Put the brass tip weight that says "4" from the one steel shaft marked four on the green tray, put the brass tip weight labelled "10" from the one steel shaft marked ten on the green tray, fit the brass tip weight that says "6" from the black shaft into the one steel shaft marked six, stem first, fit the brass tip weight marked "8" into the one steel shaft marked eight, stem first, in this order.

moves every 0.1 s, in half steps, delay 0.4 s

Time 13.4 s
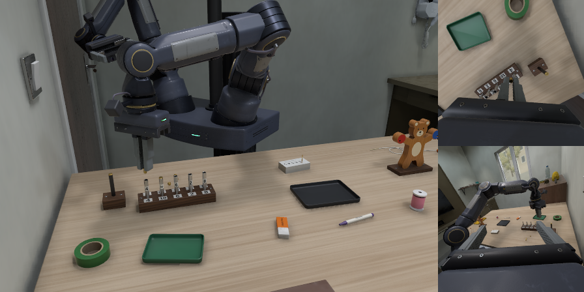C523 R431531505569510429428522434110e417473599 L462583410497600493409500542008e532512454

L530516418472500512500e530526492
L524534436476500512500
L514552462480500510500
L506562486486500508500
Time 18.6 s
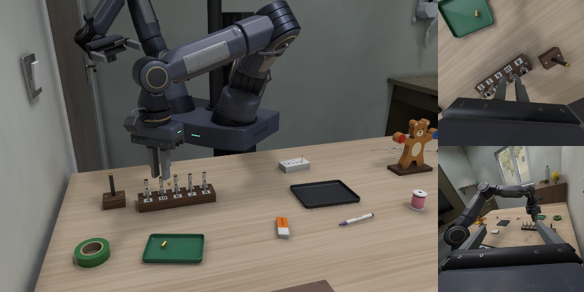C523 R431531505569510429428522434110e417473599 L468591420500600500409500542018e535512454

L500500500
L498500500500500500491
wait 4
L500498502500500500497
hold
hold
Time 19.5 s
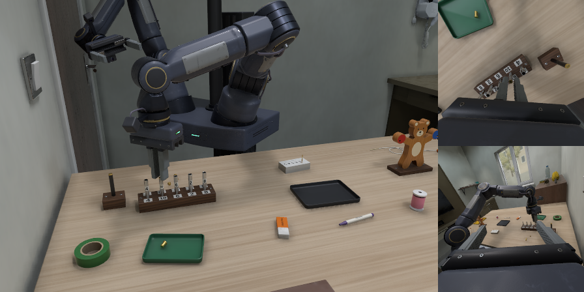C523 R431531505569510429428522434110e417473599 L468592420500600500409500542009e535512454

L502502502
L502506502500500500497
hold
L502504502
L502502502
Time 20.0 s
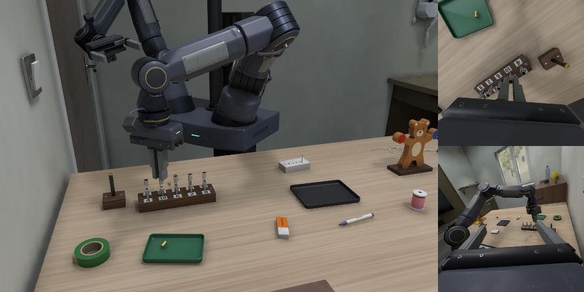C523 R431531505569510429428522434110e417473599 L468592420500600500409500542008e535512454

L502498502
L502490502
L502482502
L500472502
L500466502e504494504
L500462502
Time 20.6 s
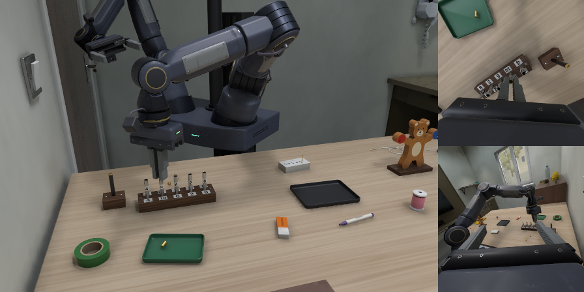C523 R431531505569510429428522434110e417473599 L468591420500600500409500542008e535512454

L502460498
L506460488496500502500
L510464472492500504500
L520478446486500508500
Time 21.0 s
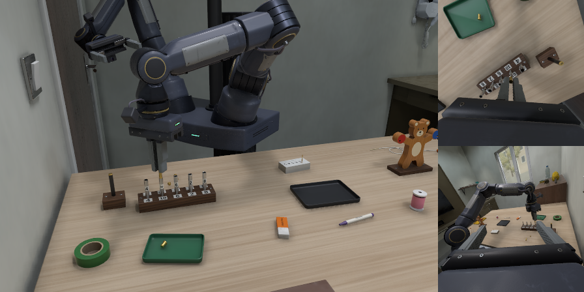C523 R431531505569510429428522434110e418473599 L468585420500600500409500542008e536510455

L526492422482500510500
L532498406476500510500
L536498396474500512500
L534498396474500512500
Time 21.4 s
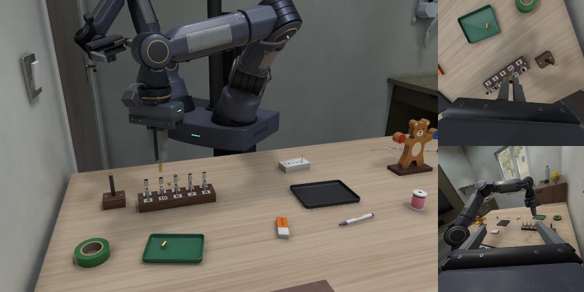C523 R431531505569510429428522434110e417473599 L469579416499600496409500542008e537508457

L534502398472500512500
L530512410474500512500
L526528424474500512500
L516550450478500510500
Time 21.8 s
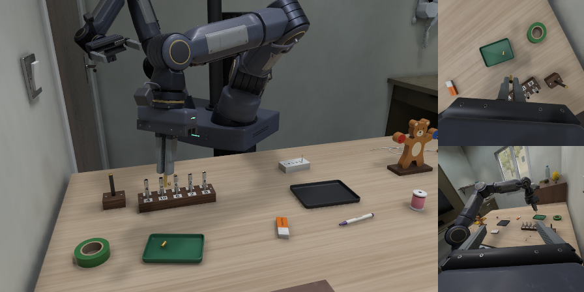C523 R431531505569510429428522434110e417473599 L477578393490597478409500542008e542511456

L506564478484500508500
L500560496490500506500
L500550502492500504500
L500532504
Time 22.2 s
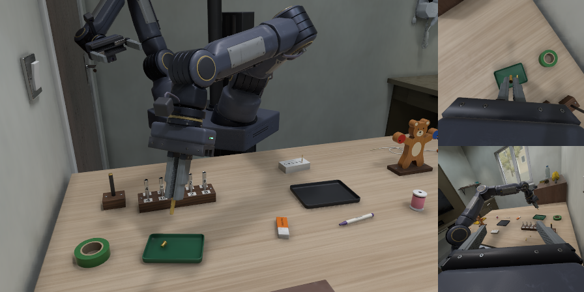C523 R431531505569510429428522434110e417473599 L482583377483591463409500542008e545515455

L502520504
L500508502498500502500
L500504502
hold
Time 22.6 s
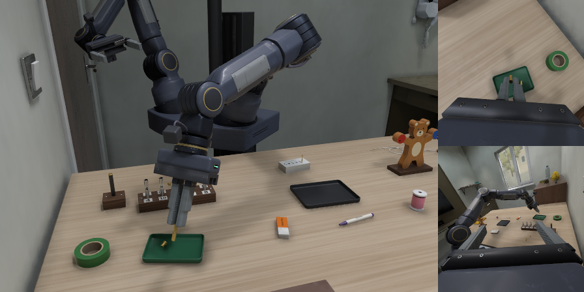C523 R431531505569510429428522434110e417473599 L482594376480588457409500542008e547519453

hold
hold
hold
L500508502
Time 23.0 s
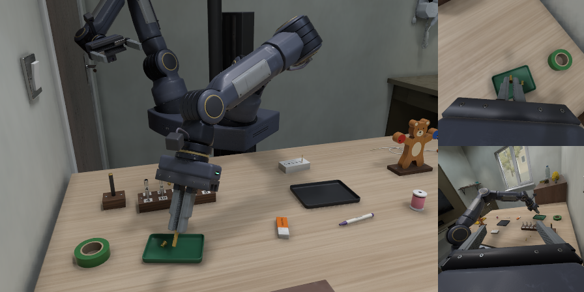C523 R431531505569510429428522434110e417473599 L482597376479587456409500542008e548520453

L500518502
L502522504
L502520506
L504518510
L506516516
L508514516
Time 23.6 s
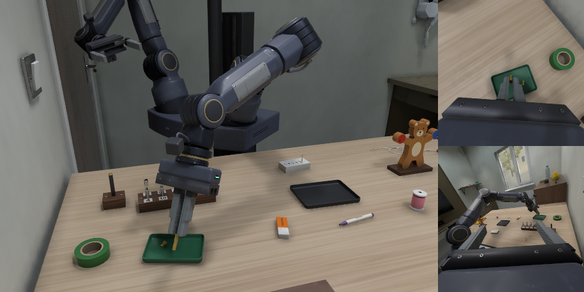C523 R431531505569510429428522434110e417473599 L482599376479587456409500542008e548521453

L506516514
L506516512
L504514510500500500510
L502508506
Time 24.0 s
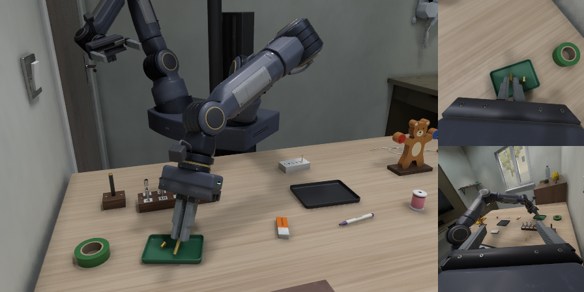C523 R431531505569510429428522434110e417473599 L483603378479587456409500542008e549521453

hold
hold
hold
hold
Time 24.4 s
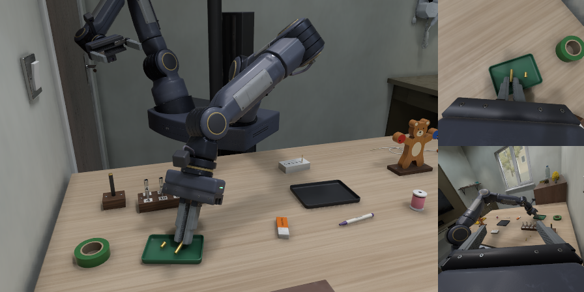C523 R431531505569510429428522434110e417473599 L484606380479587456409500542008e549521453

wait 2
L500482502
L500464502500500498500
L500438502504500498500e504482508
L498416502506500496500e502478510
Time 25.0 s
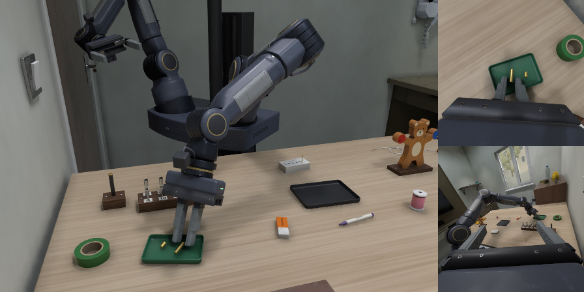C523 R431531505569510429428522434110e417473599 L484607380479587456409500542018e549522453

L492410508510500496500e492474510
L480416520514500494500
L458442540516500492500
L440470556518500490500
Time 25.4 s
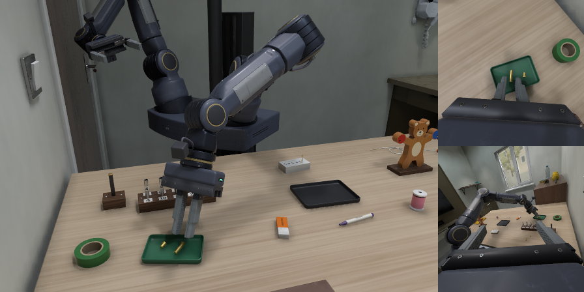C523 R431531505569510429428522434110e417473599 L484600380480588457409500542018e550519454

L426490568520500490500
L422498574520500490500
L420498576520500490500
L418498578520500490500
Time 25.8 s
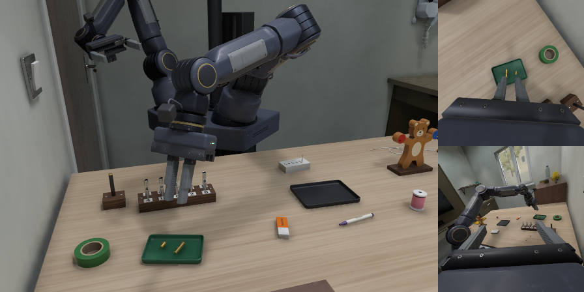C523 R431531505569510429428522434110e417473599 L478584385484593467409500542018e543513455

L420498574520500490500
L420498576520500492500
L430498566518500492500
L440500558516500492500
